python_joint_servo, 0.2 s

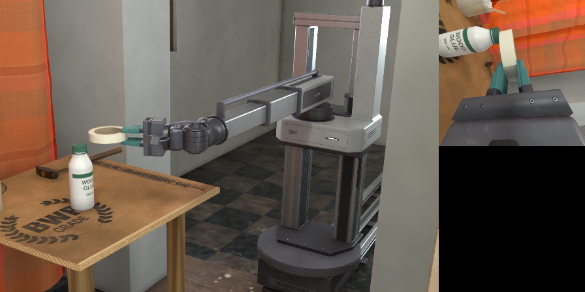R joints 0 202 235 -90 -65 0, 962 -173 204, 41 -91 0, 0 0 100, 20. Torso joints 446. Camera 2099 782 624, -82 -48 -29, -51 86 2
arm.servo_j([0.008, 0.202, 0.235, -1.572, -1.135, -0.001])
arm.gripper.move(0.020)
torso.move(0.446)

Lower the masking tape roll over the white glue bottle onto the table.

arm.servo_j([0.053, 0.220, 0.238, -1.573, -1.030, 0.000])
arm.gripper.move(0.000)
